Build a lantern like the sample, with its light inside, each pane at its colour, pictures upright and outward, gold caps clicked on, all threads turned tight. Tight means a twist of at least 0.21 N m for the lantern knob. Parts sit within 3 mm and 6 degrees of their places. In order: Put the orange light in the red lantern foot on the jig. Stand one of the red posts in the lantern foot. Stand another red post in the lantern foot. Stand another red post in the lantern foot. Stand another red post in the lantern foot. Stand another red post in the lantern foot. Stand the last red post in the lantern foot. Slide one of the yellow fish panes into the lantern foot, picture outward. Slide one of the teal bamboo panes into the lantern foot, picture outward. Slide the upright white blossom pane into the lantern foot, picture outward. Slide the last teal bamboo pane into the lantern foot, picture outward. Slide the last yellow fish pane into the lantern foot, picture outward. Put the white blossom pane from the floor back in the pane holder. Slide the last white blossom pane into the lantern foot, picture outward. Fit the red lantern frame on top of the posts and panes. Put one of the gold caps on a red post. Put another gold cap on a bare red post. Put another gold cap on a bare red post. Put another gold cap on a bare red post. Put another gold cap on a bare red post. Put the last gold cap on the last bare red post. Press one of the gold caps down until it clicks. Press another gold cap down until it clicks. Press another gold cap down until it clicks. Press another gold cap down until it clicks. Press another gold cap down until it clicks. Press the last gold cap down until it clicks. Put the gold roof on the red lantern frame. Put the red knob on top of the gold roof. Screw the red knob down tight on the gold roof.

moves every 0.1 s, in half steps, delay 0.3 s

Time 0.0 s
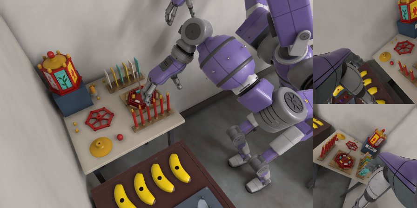C549 R515632487500600500406500465096t515488623i521606624m504606625r487607622e599608531 L491632374500600500594500535096t515512623i521394624m504394625r487393622e564619338

hold
B502498504
B509494514
B518488529
B527482543
B533477554
B540473564
B544471571
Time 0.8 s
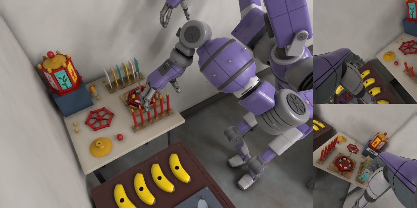C549 R506632482500600500408500460096t515488623i521606624m504606625r487607622e590608530 L489632367500600500592500540096t515512623i521394624m504394625r487393622e564619336

B546470574
B547470575
B545471573
B542474567
B536477558
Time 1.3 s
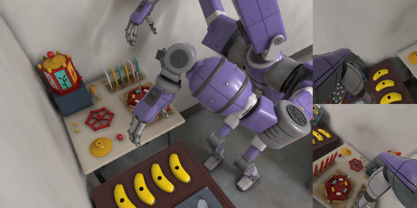C549 R469632453500600500421500439096t515488623i521606624m504606625r487607622e542608522 L480633338500600500579500562096t515512623i521394624m504394625r487393622e562619326

B528481546
B520486533
B512492520
hold
hold
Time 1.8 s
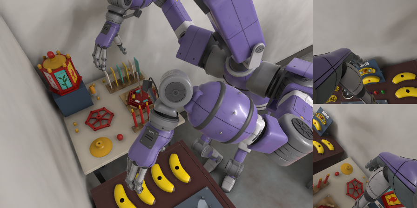C549 R444632420500600500436500423096t515488623i521606624m504606625r487607622e497608502 L480633310500600500564500577096t515512623i521394624m504394625r487393622e562619317

hold
hold
hold
hold
hold
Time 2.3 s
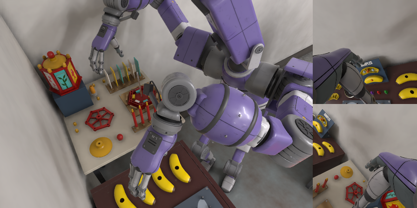C549 R443632417500600500438500421096t515488623i521606624m504606625r487607622e491608498 L481632308500600500562500579096t515512623i521394624m504394625r487393622e562619315

hold
Ri499500500m500496500
Ri497500500m500476497r500484501
Ri496500500m501449480r500456492
Ri495500500m502445456r502438465
Rm502466457r503452448
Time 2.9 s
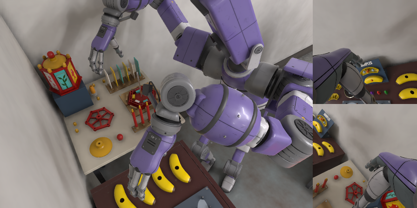C549 R442632417500600500438500421096t515488623i521606624m504606625r487607622e491608498 L481632308500600500562500579096t515512623i521394624m504394625r487393622e562619315

Rm501488473r502478458
Rr501496480
Rm500499495r500499493
Rr500501495
hold
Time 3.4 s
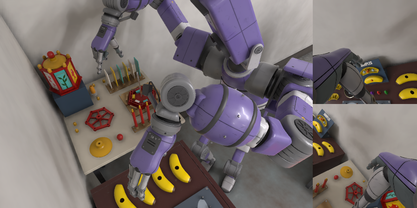C549 R442632417500600500438500421072t515488623i515605624m506545580r490539574e491608498 L481632308500600500562500579096t515512623i521394624m504394625r487393622e562619315

hold
R486518514497520497500t500502501i500492502
R470538526493542495500t500507502i500487502
R459554537492556494500t500512501i500484501
R452562543490566494500t500513501i500488500e523496507
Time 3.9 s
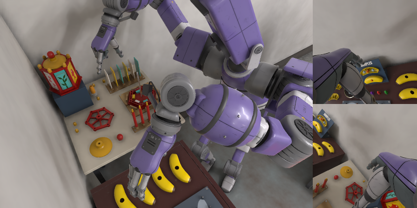C549 R442632417500600500438500421072t515488623i515605624m506544575r490540566e491608498 L481632308500600500562500579096t515512623i521394624m504394625r487393622e562619315

R449566544490570494500t500510500i500490500e508508508
R449566544489570495500i500488500e500506504
R449568544488572497500t500503498i500489500e502492496
R451566545487572501500t500508500i500496500
R451568545488572502500t500511500i500497500
